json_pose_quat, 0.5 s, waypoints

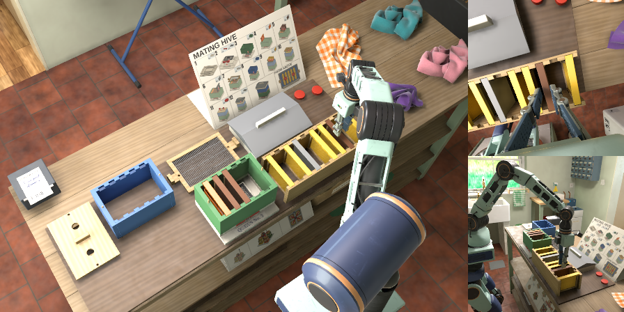R 421 -348 1003, 0 0 -100, 1 -100 0, 23. Base. Camera -152 502 2403, 42 -30 -86, -56 -83 2
{"arm": {"position": [0.421, -0.348, 1.003], "rotation": [0.002, -1.000, -0.004, 0.002], "gripper": 0.023}, "base": [0.000, 0.000, 0.000]}

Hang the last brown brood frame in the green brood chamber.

{"arm": {"position": [0.420, -0.348, 0.981], "rotation": [0.002, -1.000, -0.008, 0.003]}}
